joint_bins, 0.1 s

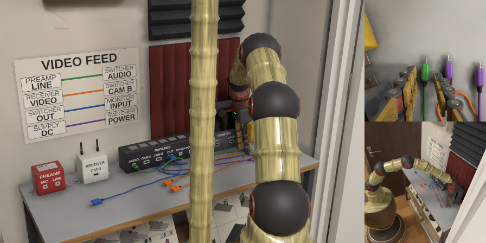R joints 11 34 25 62 -10 54 82, 754 -176 806, 6 -16 -99, -100 -5 -5, 27. Torso joints 64. Camera -718 362 1498, 92 -18 -36, -19 -98 0

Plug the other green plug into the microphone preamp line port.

128 128 128 128 128 127 128 51 128
